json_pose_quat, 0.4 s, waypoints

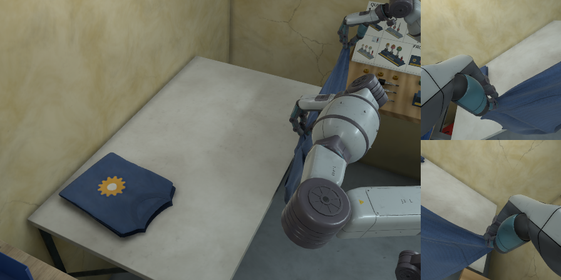R 587 -569 1130, 19 0 -98, 98 -1 19, 0, tips 20 49 153, 30 58 154, 6 63 153. L 591 31 1130, 20 -1 -98, -98 1 -20, 0, tips 22 -42 154, 31 -62 155, 6 -61 154. Base. Camera 399 1086 1989, 33 -67 -66, -90 -44 -1
{"right": {"position": [0.587, -0.569, 1.130], "rotation": [0.070, 0.709, 0.698, 0.069], "gripper": 0.000, "thumb": [0.020, 0.049, 0.153], "index": [0.030, 0.058, 0.154], "middle": [0.006, 0.063, 0.153]}, "left": {"position": [0.591, 0.031, 1.130], "rotation": [0.068, -0.700, 0.708, -0.072], "gripper": 0.000, "thumb": [0.022, -0.042, 0.154], "index": [0.031, -0.062, 0.155], "middle": [0.006, -0.061, 0.154]}, "base": [0.000, 0.000, 0.000]}

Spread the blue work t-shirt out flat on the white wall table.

{"right": {"position": [0.592, -0.569, 1.084], "rotation": [0.061, 0.709, 0.700, 0.058], "thumb": [0.025, 0.078, 0.140], "index": [0.028, 0.041, 0.145], "middle": [0.007, 0.054, 0.149]}, "left": {"position": [0.598, 0.031, 1.085], "rotation": [0.058, -0.701, 0.709, -0.061], "thumb": [0.025, -0.074, 0.141], "index": [0.028, -0.041, 0.145], "middle": [0.007, -0.052, 0.149]}}
